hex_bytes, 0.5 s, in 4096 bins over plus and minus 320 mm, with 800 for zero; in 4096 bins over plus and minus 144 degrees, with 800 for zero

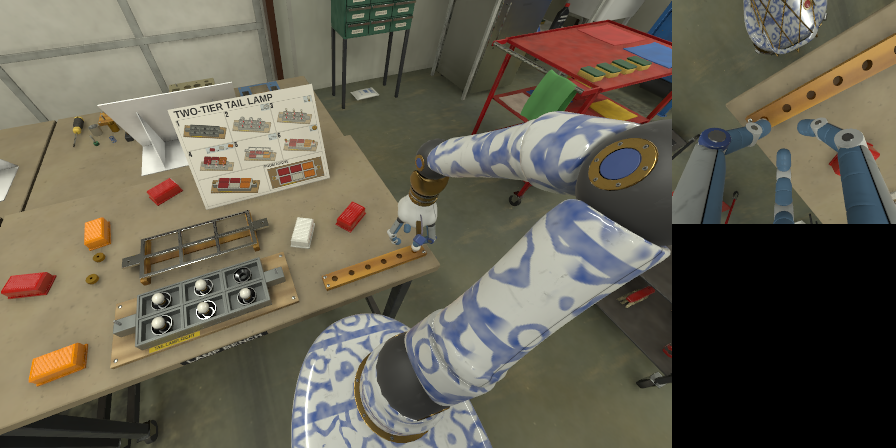R 183 597 419, -1 100 0, -78 -1 62, 36, tips 0 -26 146, 22 13 147, -23 13 146. Base. Camera 1547, 0 79 61, 100 0 0

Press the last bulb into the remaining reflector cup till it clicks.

76C78188F800800800BFE800800800800800800800800800800800800
